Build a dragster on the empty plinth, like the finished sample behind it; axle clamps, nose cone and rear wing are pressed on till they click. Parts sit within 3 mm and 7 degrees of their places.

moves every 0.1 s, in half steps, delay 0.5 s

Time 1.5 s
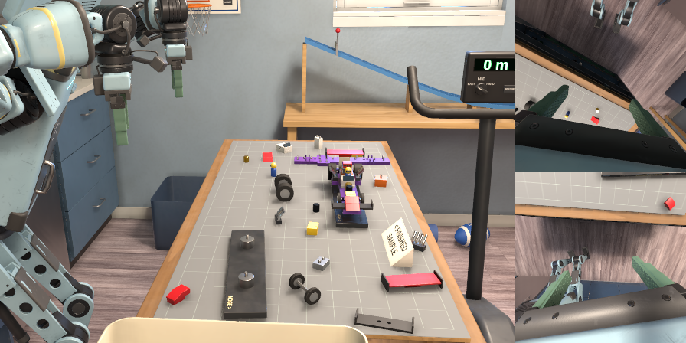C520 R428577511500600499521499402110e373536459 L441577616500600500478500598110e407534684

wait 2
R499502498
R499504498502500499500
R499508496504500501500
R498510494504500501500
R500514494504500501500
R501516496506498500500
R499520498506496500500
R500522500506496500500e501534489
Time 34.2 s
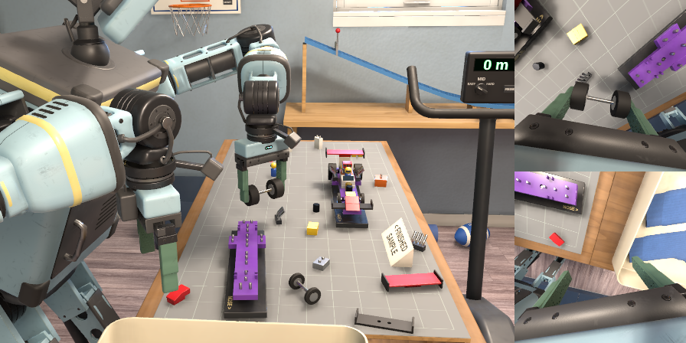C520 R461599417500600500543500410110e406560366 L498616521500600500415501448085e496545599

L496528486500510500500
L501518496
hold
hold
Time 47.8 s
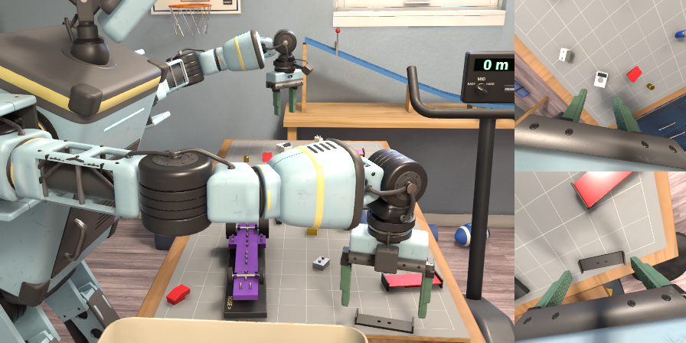C520 R546625430500600500596501472106e471570415 L516603660500600500421500439048e441567653

R503520503
R501522503
R499520502
R500514500
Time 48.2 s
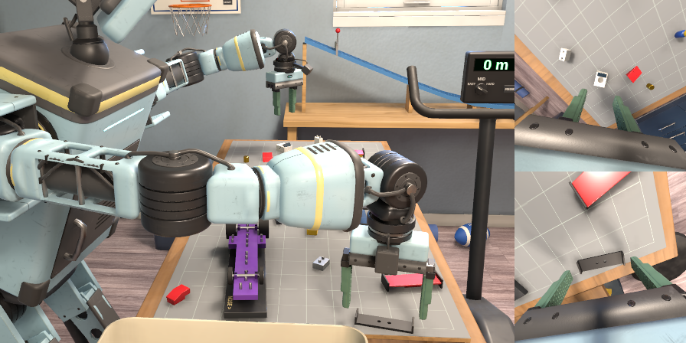C520 R546626430500600500596500472106e471570415 L516603660500600500421500439048e441567653

R500508500
R500504500
hold
R500500500500500500494
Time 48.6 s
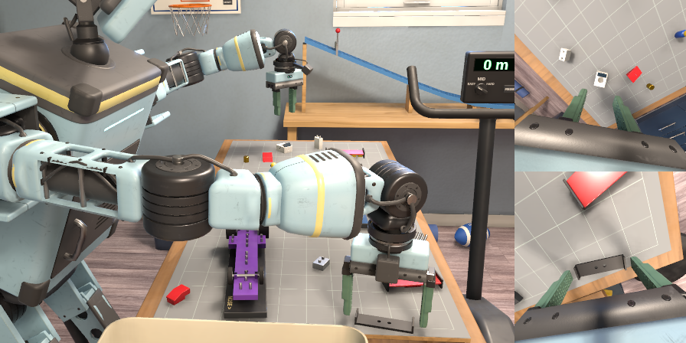C520 R546630431500600500596500471106e471572416 L516603660500600500421500439048e441567653

hold
R500500500500500500494
hold
R500500500500500500494
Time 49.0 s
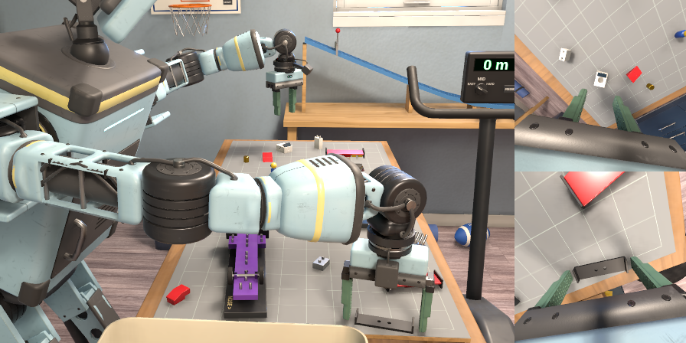C520 R546631431500600500596500471106e471573416 L516603660500600500421500439048e441567653

hold
R500500500500500500494
hold
hold
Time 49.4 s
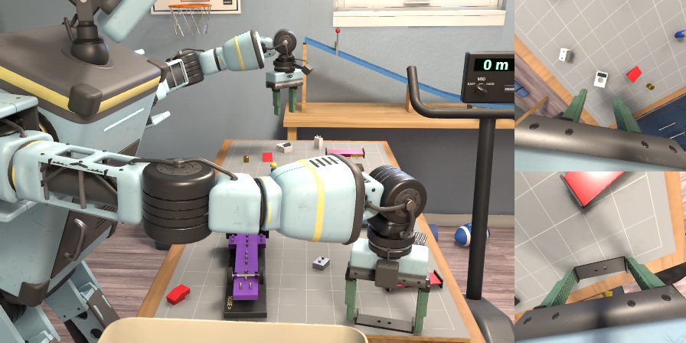C520 R546631431500600500596500471094e471573416 L516603660500600500421500439048e441567653

hold
R498482499
R493464502500498500500
R473458506500496500500
R446464510500492500500e468476435
R425464512500488500500e459476424
R411466516502486501500e453480424
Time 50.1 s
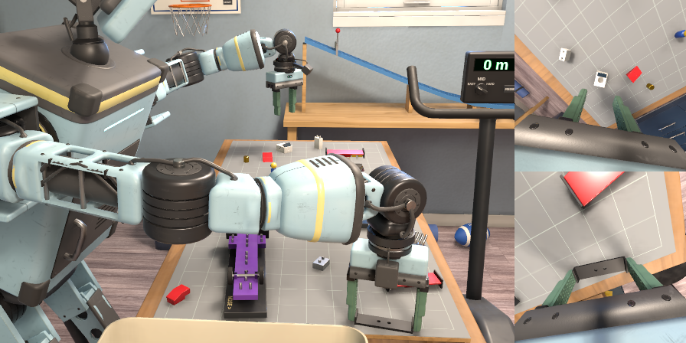C520 R546631431500600500596500471090e471573416 L516603660500600500421500439048e441567653

R399470520501486503500e447484429
R386478522501484503500e444490432
R379480522499482502500e440492437
R375484523499480502500e446494447
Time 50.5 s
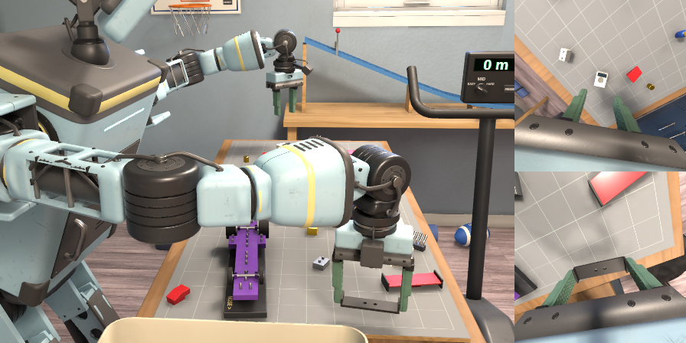C520 R538623432501600499597499475090e467569408 L516603660500600500421500439048e441567653

R388486521501482503500e451494457
R408494517501486503500e460498466
R437502513501490503500e476500482
R464518507
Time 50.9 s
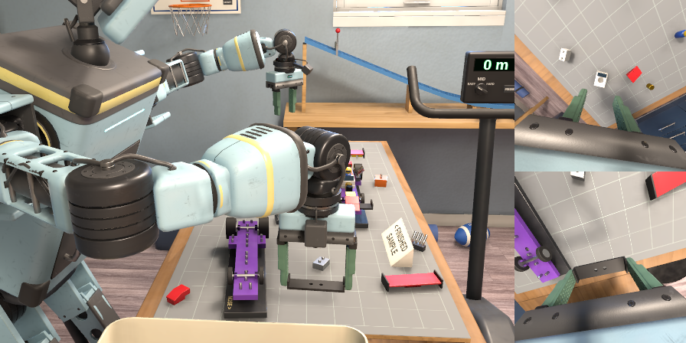C520 R516617436501600500599499487090e456565392 L516603660500600500421500439048e441567653

R486516504500498500500
R496512501
hold
hold
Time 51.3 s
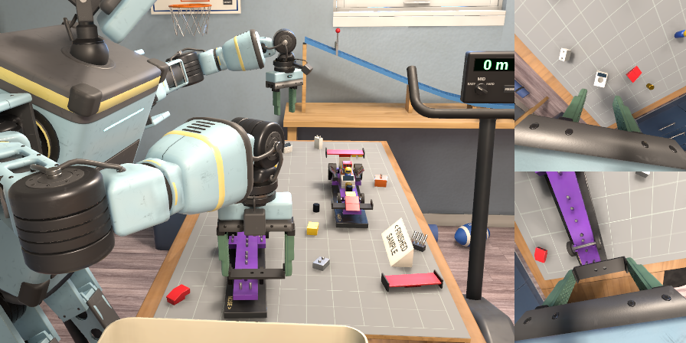C520 R494615440500600499600500499090e445564383 L516603660500600500421500439048e441567653

hold
R500504500
R499506502
R499508502
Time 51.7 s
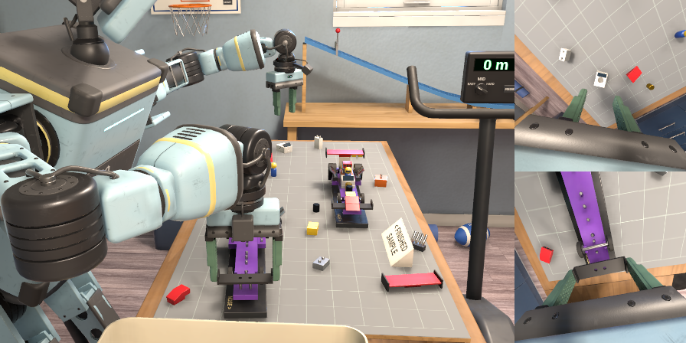C520 R491618441500600499600500500090e444565381 L516603660500600500421500439048e441567653

R500510500
R500514500
R500516500
R500514500
R500508500
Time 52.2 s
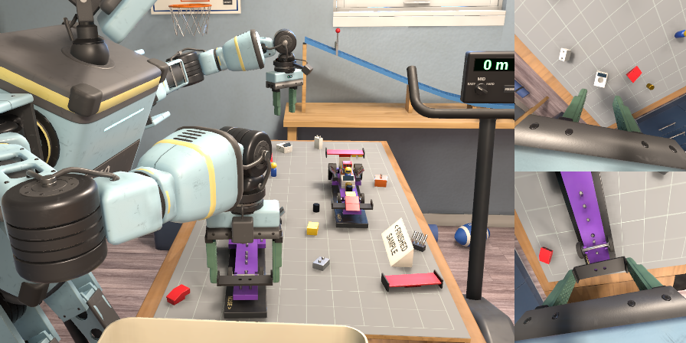C520 R491619441500600499600500500090e444565381 L516603660500600500421500439048e441567653

hold
hold
R500502500500500500510
R500502500500500500508
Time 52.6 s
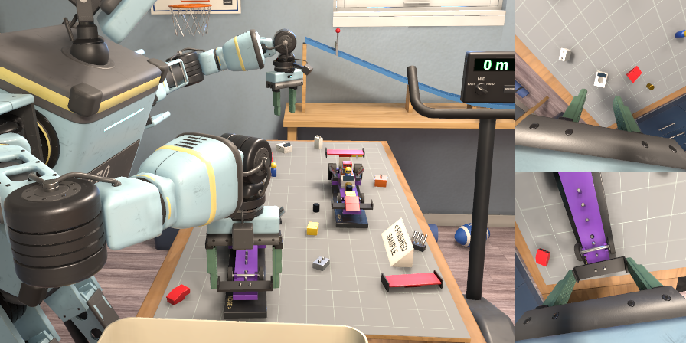C520 R491621441500600499600500500090e444567381 L516603660500600500421500439048e441567653

hold
hold
R498490499 L500510500
R496470499500502500500 L500528500
R486460491500510500494 L500552500
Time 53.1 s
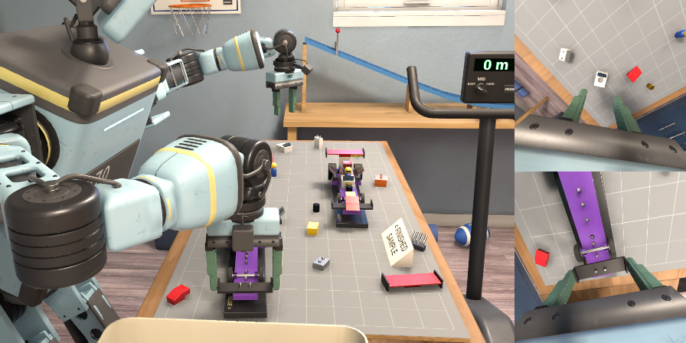C520 R491622441500600499600500500098e444567381 L516603660500600500421500439048e441567653

R468462483500524500500 L500574500
R442462471500542500494 L498576499
R421458458500558500500e425480457 L498562499
R408456452500566500494e411478457 L499536497
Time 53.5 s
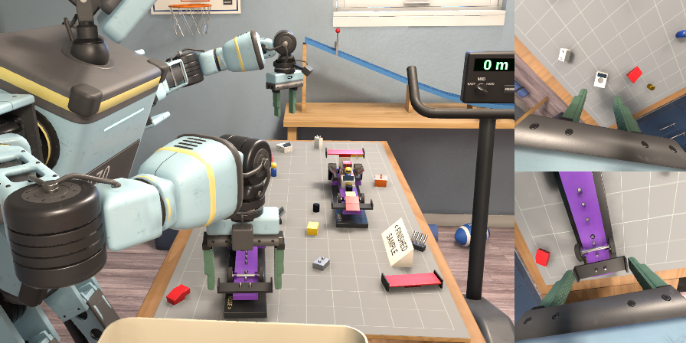C520 R490621441500600499600500500098e444567381 L516604660500600500421500439048e441567653

R406458453502568501500e401482460 L500514500
R419462459502558501494 L500502500
R441472468499544502500
R466484481499526502494
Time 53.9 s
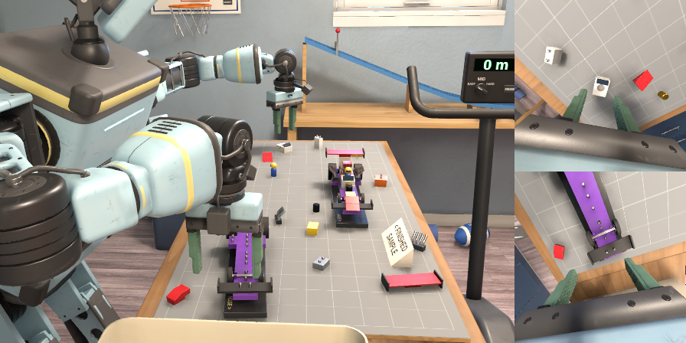C520 R481612437500600499597500477086e437564377 L516619660500600500421500439048e439568653

R485494493499512502500
R496500499499502502494
R500500500
R500500500500500500494
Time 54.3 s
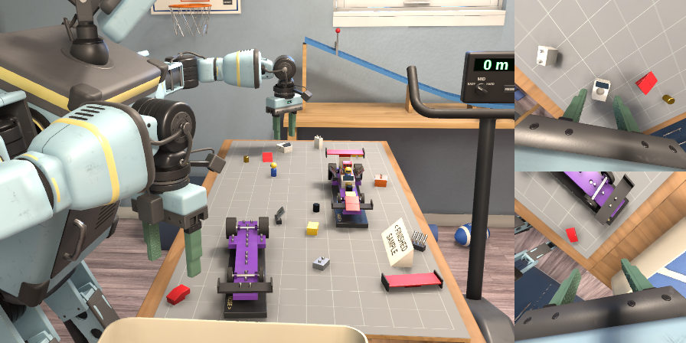C520 R463604427501600500577499437074e417560369 L516622659500600500421500439048e439569653

hold
R500500500500500500494
hold
R500500500500500500494
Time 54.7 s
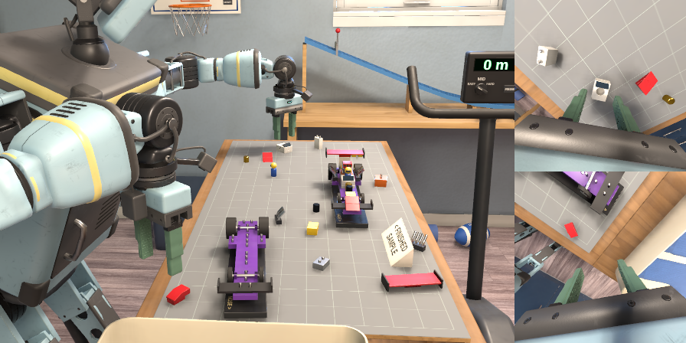C520 R460602426500600499572500431062e412560367 L516622660500600500421500439048e439569653

hold
R500500500500500500494
L500504500
L499514502
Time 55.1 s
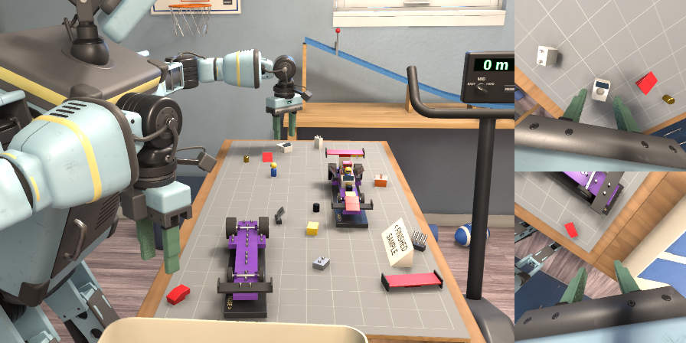C520 R460602426500600499572500430050e412560367 L516622660500600500421500439048e439569653

L497526501
L497534501501500503500
L500534500
L500528500
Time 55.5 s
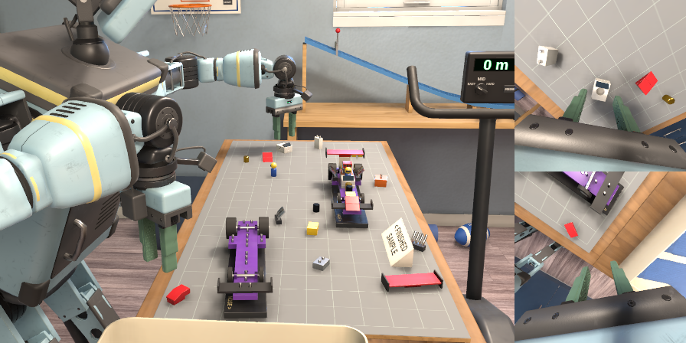C520 R460602426500600499572500430038e412560367 L516622660500600500421500439048e439569653

L500522500
L500512500
hold
hold
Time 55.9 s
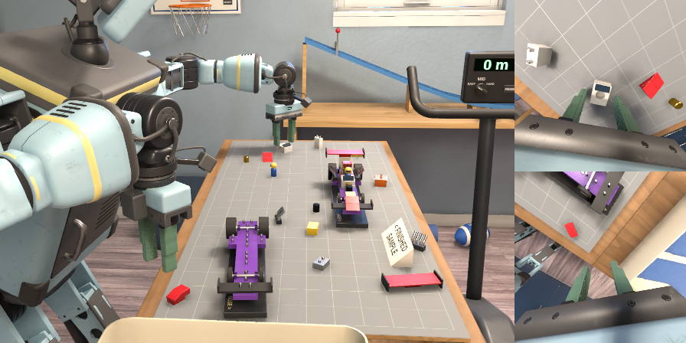C520 R460602426500600499572500430038e412560367 L515628660499600501421500439048e439569653

L500500500500500500460
L500502500500500500460
L500502500500500500460
L500500500500500500490
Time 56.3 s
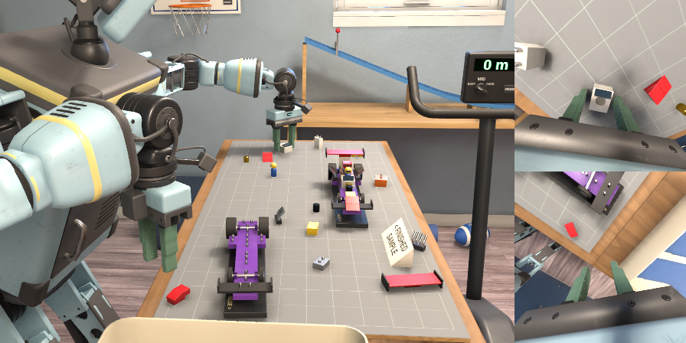C520 R460602426500600499572500430038e412560367 L516632660499600501421500439048e439569653

L500500500500500500490
L500500500500500500490
hold
hold
hold
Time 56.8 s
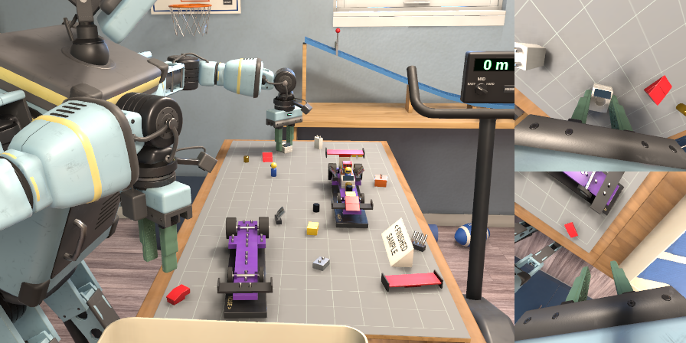C520 R460602426500600499572500430038e412560367 L516632660499600501421500439031e439569653

hold
L499480496500502500500
L497462489
L496456465500504500500
L492460441500506500500
L488462414500508500500
L485464396498510499500
L485476384498512499500
L483488375499512502500
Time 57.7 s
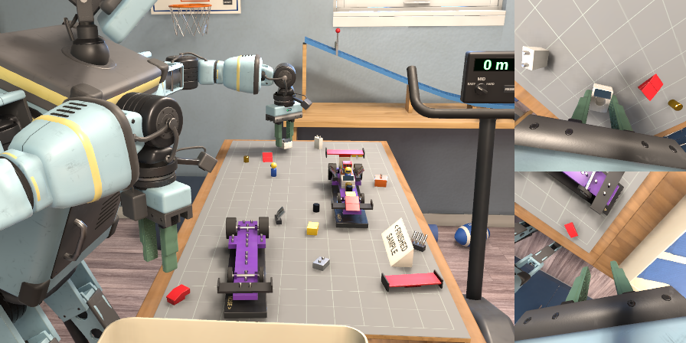C520 R460602426500600499572500430038e412560367 L515626656499600501420500441031e438569653

L483494371499512502500
L483494371497512501500
L483494371497512501500
L483494371500512500500
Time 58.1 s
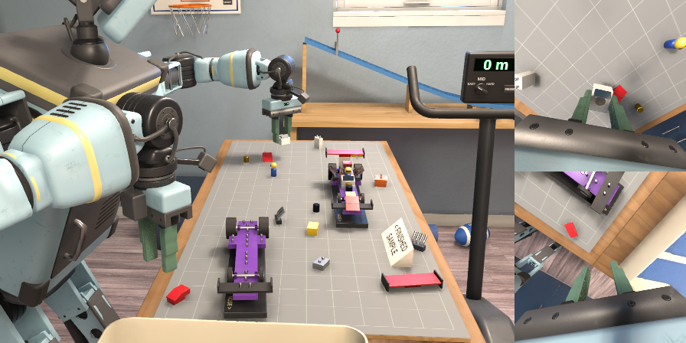C520 R460602426500600499572500430038e412560367 L513619639500600501416501446031e437568654

Re501500498 L483496371500514500500e572480473
L482494372497514501500e579474464
L482492372497512501500e587472452
L480496372499512502500e592472443
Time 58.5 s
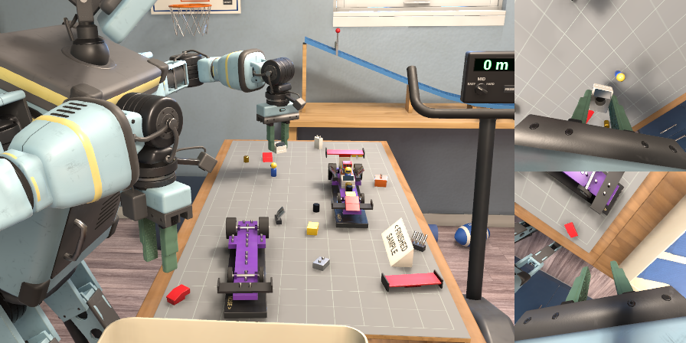C520 R460602426500600499572500430038e413560367 L509617611500600501412500453031e443567652

L485494371500512500500
L485494371500514500500
L483494371498514499500
L484494373498512499500e582474396
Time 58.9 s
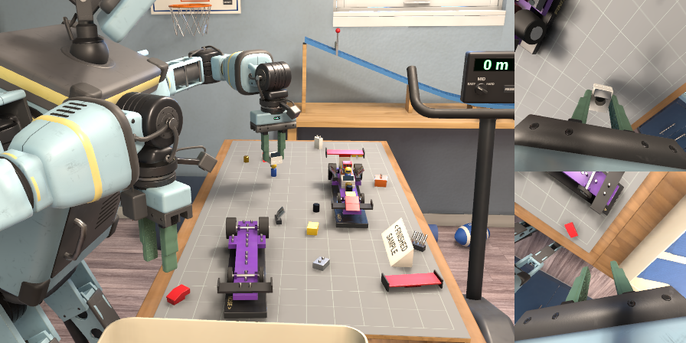C520 R460602426500600499572500430038e413560367 L506616583500600501407500462031e458563646

L482494372498512499500
L485492371498512499500
L484494373500512500500
L484494373500514500500e543486371
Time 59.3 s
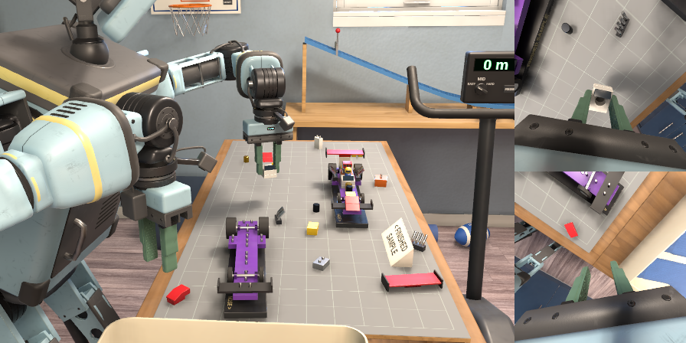C520 R460602426500600499572500430038e413560367 L502615555500600501404500472031e479558631

L483494371498514499500e531490369
R500500500 L483496371498512499500e520492372
L484500373498512499500
L485504376498512499500
